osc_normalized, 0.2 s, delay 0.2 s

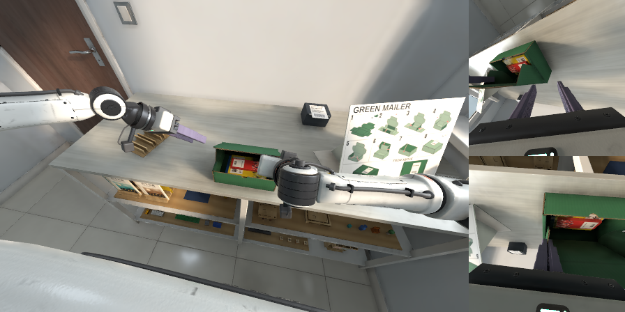R 502 -63 911, 76 1 -65, 4 100 7, 2. L 523 227 936, 46 -49 -75, 29 87 -39, 56. Base. Head 11 49. Camera 147 15 1315, 64 13 -75, 19 -98 0

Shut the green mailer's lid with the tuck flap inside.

[0.000, 0.000, 0.000, 0.000, 0.000, 0.000, 1.00, 0.139, -0.112, 0.026, -0.118, 0.089, -0.159, -0.90, 0.000, 0.000, 0.000, 0.000, 0.000]
